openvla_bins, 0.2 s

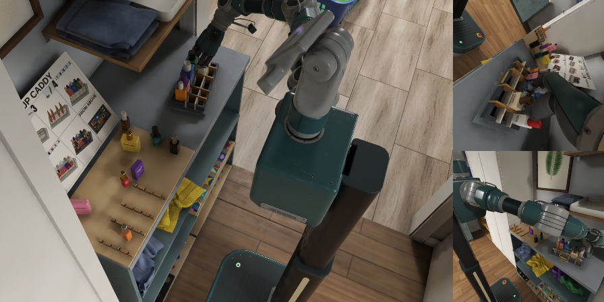R -82 -318 1654, -40 40 82, -31 79 -53, 15, tips 15 31 125, 24 60 125, 7 61 126, -10 43 56, -22 42 51. Base. Camera 1321, 6 -54 -84

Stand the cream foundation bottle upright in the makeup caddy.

129 125 123 128 128 128 48 128 127 128 128 130 128 128 130 128 128 128 128 128 128 128 128 128 128
